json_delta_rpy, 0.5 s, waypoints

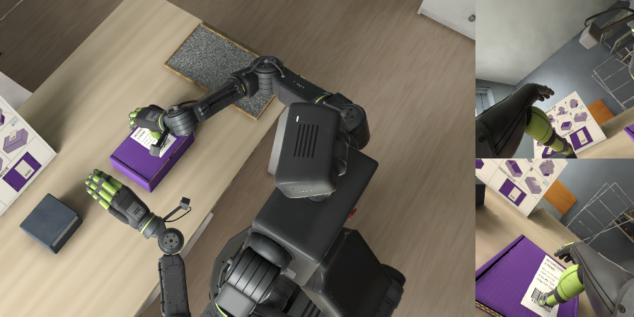R 539 -14 879, 11 0 -99, 99 4 11, 89, tips 15 -5 124, 21 98 126, 4 100 126, -13 99 121, -28 97 106. L 493 202 972, 91 -3 -41, -41 1 -91, 96, tips 15 14 122, 21 -107 123, 4 -108 124, -13 -108 121, -28 -106 101. Base. Camera -39 487 2306, 20 -37 -91, -84 -55 4

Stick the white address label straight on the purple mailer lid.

{"right": {"position": {"x": 2.8, "y": -0.8, "z": -12.5}, "rotation": {"roll": -0.2, "pitch": -0.6, "yaw": 0.1}, "grip": 0.92, "thumb": {"thumb_x": 0.0, "thumb_y": -0.4, "thumb_z": 0.2}, "index": {"index_x": 0.0, "index_y": 0.5, "index_z": -0.3}, "middle": {"middle_x": -0.1, "middle_y": -1.6, "middle_z": -0.7}, "ring": {"ring_x": 0.0, "ring_y": 0.1, "ring_z": 0.0}, "little": {"little_x": -0.2, "little_y": 1.7, "little_z": 0.1}}, "left": {"position": {"x": 0.0, "y": 0.0, "z": -0.2}, "thumb": {"thumb_x": 0.1, "thumb_y": -0.1, "thumb_z": 0.0}, "index": {"index_x": -0.1, "index_y": 0.3, "index_z": -0.2}, "middle": {"middle_x": 0.0, "middle_y": 0.0, "middle_z": -0.1}, "ring": {"ring_x": 0.0, "ring_y": 0.0, "ring_z": -0.1}, "little": {"little_x": -0.2, "little_y": 0.5, "little_z": 0.1}}, "base": {"forward": -0.1, "left": 0.0, "turn_left": 0.0}}
